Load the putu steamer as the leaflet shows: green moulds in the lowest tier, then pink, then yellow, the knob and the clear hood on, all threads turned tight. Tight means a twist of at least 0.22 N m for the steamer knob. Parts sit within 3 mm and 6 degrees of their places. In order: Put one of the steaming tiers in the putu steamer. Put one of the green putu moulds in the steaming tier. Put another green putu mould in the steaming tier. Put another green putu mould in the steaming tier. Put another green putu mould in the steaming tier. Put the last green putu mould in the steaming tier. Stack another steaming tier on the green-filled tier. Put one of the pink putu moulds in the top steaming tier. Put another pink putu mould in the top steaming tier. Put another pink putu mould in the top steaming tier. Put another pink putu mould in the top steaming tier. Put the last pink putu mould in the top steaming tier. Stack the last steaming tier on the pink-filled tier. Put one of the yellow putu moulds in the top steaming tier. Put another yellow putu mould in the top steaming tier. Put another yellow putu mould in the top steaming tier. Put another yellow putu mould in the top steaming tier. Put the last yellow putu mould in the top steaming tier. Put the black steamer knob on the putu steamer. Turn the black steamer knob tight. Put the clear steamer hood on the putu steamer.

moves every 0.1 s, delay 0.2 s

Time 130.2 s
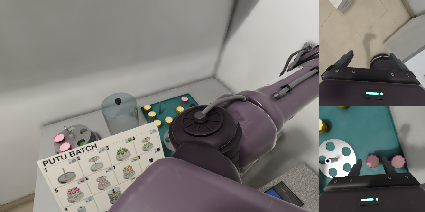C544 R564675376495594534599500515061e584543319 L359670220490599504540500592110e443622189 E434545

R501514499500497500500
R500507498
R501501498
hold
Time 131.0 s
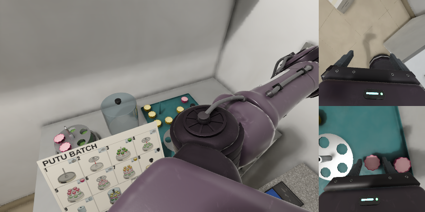C544 R564682376493594534598500521061e582548324 L359670220490599504540500592110e443622189 E434545

hold
hold
R500498499501500500494
R500489499
R499478499500500500500e504484490
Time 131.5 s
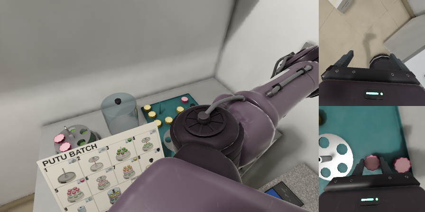C544 R564682376493594533598500521046e582548324 L359670220490599504540500592110e443622189 E434545

R492466500e504478487
R483458502e502474487
R473458503500499500500e500477490
R464462505500497500500e498483495
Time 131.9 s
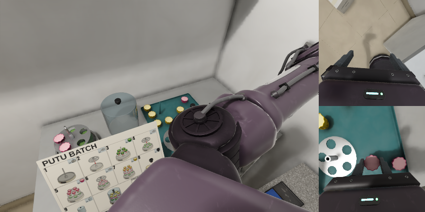C544 R562673376493594534598500521046e584541319 L359670220490599504540500592110e443622189 E434545

R458466506500496500500e496488501
R456470505500495500500e495493505
R453473504500493500500e494497509
R452476502500491500500e493500513
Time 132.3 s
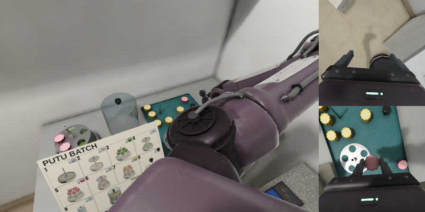C544 R547656379492594534597500525046e583533317 L359670220490599504540500592110e443622190 E434545

R451479501500490500500e491503517
R449481500500490500500e489505520
R448482498500489500500e489509521
R448483497500487500500
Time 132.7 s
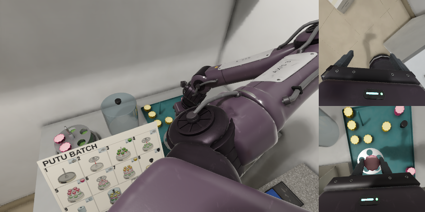C544 R528646380488594532594499535046e580533322 L359670220490599504540500592110e443622189 E434545

R448485495500486501500
R448487493500486501500
R447487492500486500500
R448488490500486500500
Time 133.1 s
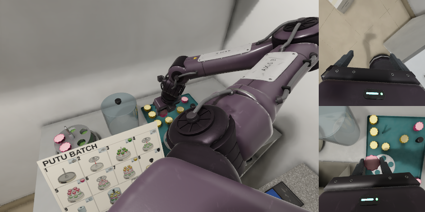C544 R502638379482594529584500554046e574537331 L359670220490599504540500592110e444622189 E434545

R448489487500485500500
R448490485500485500500
R449491484500484500500
R449492483501484501500
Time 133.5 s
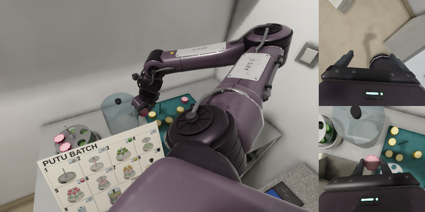C544 R478633375476594524570500572046e564543343 L359670220490599504540500592110e444622189 E434545

R449494481501485501500
R450496480500485500500
R450498480500486500500
R450501479500486500500
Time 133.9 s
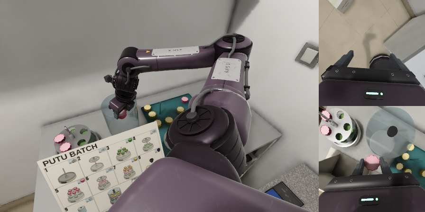C544 R458631369471594518553500585046e548553352 L359670220490599504540500592110e444622189 E434545

R451506479500486500500e451518507
R452511479501487500500e451515503
R454518481501488501500
R459526482500490501500
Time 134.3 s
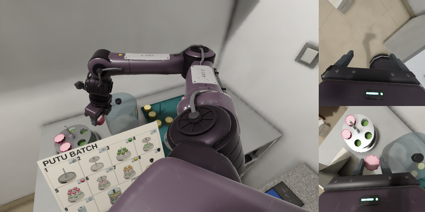C544 R432632359468594510530500595046e528562357 L359670220490599504540500592110e445622189 E434545

R467534485500493500500
R475537489
R486532493
R496522497
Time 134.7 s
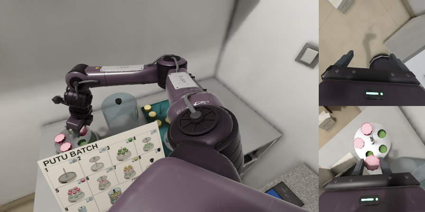C544 R414643352467594505515500599046e510570356 L360670220490599504540500592110e445622189 E434545

R501511499
R502503499500500501500
hold
hold
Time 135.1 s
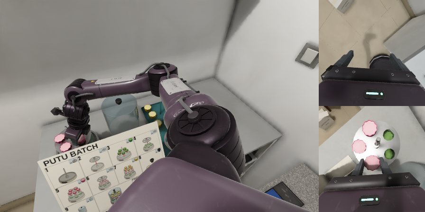C544 R409654350466594505514500599046e506574354 L360670220490599504540500592110e445622189 E434545

R500503499
R499508499
R500510499500501500500
R501508500500501500511
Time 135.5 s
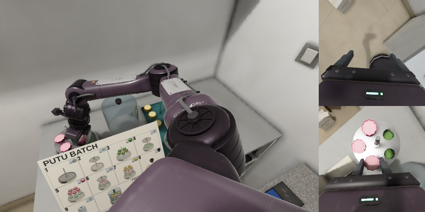C544 R409655350466594505514500599046e506575354 L360670220490599504540500592110e445622189 E434545

R501504499
hold
R501499499
hold
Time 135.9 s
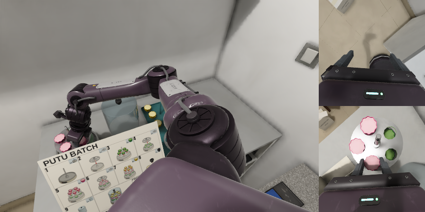C544 R409659350466594505515500599046e505576353 L360670220490599504540500592110e445622189 E434545

hold
R501499499
hold
hold
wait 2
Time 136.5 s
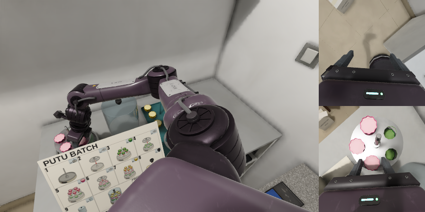C544 R409659350466594505515500599057e505576353 L360670220490599504540500592110e445622189 E434545

hold
R501490499500500500504
R502479500
R508468505500501501500
R516461511501503501500
R525461518501506501500
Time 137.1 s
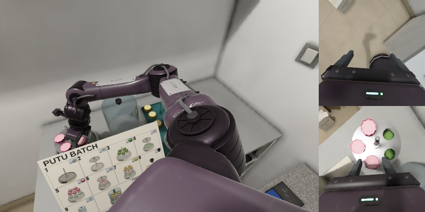C544 R409656351466594505515500599061e506574354 L360670220490599504540500592110e445622189 E434545

R531466523500508502500
R535474528500510502500
R538482530501511502500
R540487531501512502500
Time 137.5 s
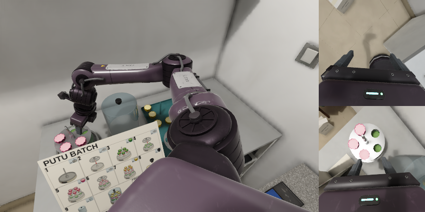C544 R419638359464593509523500597061e518567357 L360670220490599504540500592110e445622190 E434545

R541491531501513502500
R541493532501514502500
R541495532501515502500
R542497532501516502500
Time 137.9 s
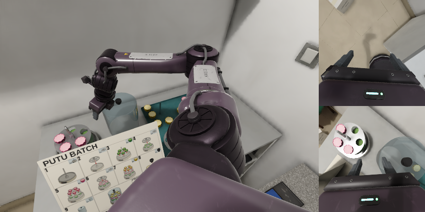C544 R436632373464592517541499591061e535560356 L359670220490599504540500592110e444622189 E434545

R543499532502516502500
R543500531502516502500
R543501531502517502500e521490490
R543502531502518502500
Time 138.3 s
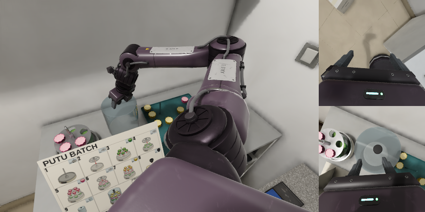C544 R453631386466590526559500580061e550552352 L359670220490599504540500592110e444622189 E434545

R543503531502518502500
R544504530503518502500
R544504530503518501500
R544505530503518501500
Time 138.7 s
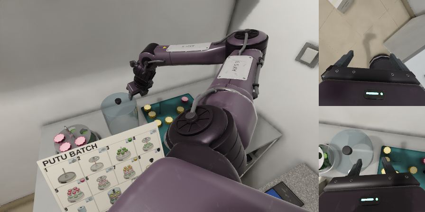C544 R474632403472588538581500559061e558547347 L359670220490599504540500592110e444622189 E434545

R545507530503518501500
R545508529504517501500
R545509528504517501500e502502499
R544510528505517501500
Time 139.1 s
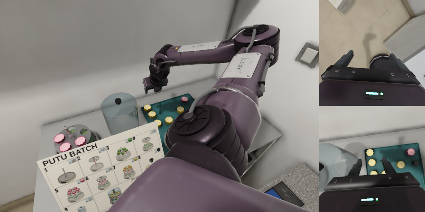C544 R491635415481586547593500537061e562543344 L359670220490599504540500592110e444622189 E434545

R543511528505517501500
R544514526505516500500
R543517525505516500500
R541520525505515500500
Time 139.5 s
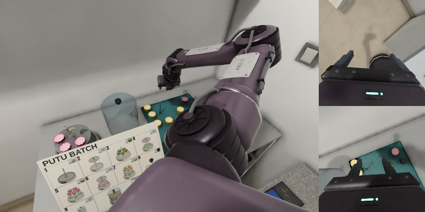C544 R513641431495582556600500508061e562544344 L359670220490599504540500592110e444622189 E434545

R539524524506514499500
R536530521506513499500
R532535518506512499500
R524538513505508499500
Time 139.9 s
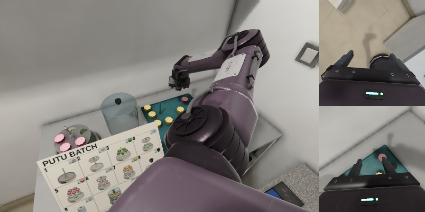C544 R532650443509578562599500485061e556549348 L359670220490599504540500592110e444622189 E434545

R516540509503504499500
R509532504502502499500
R503521499
R501510497
